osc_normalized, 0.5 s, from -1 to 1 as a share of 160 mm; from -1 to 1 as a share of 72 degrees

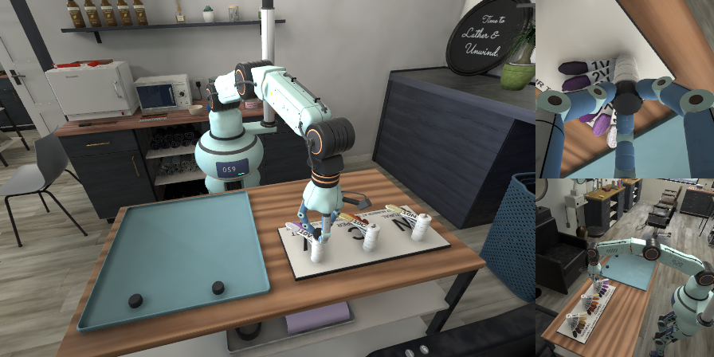R 666 171 112, 1 0 -100, 33 -95 0, 22, tips 0 -17 146, 18 10 146, -17 10 146. Base. Camera 1097 -42 567, -83 16 -53, 22 98 -3

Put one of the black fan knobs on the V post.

[0.012, 0.000, -0.001, 0.003, -0.002, -0.827, 0.89, 0.000, 0.000, 0.000, -0.008, -0.001, -0.004, 0.000, 0.000, 0.000, 0.000, 0.000, 0.000]
